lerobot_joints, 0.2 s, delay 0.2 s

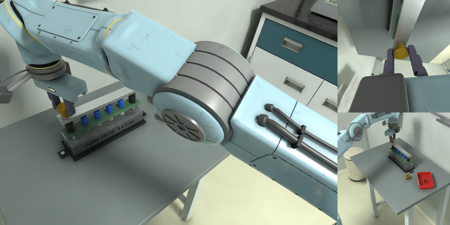R joints -24 69 -21 30 -11 98 50, 738 240 150, 0 0 -100, -92 -40 0, 28. Torso joints 530. Camera 297 335 527, 50 -52 -69, -65 -75 8
{"j1.pos": -24.4, "j2.pos": 69.3, "j3.pos": -20.8, "j4.pos": 30.3, "j5.pos": -10.6, "j6.pos": 98.5, "j7.pos": 50.2, "grip.pos": 39, "t1.pos": 529.8}

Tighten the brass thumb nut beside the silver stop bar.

{"j1.pos": -25.8, "j2.pos": 69.0, "j3.pos": -28.8, "j4.pos": 33.0, "j5.pos": -3.0, "j6.pos": 98.0, "j7.pos": 96.5, "grip.pos": 26, "t1.pos": 529.8}
